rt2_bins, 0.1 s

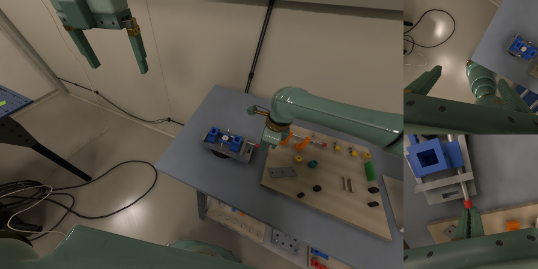R 504 -152 58, 0 0 -100, 97 -26 0, 3. L 444 259 358, 0 0 -100, 0 -100 0, 110. Base. Camera 162 14 514, 61 12 -78, 19 -98 0

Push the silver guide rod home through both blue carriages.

0 130 133 128 128 128 128 239 128 128 128 128 128 128 0 128 128 128
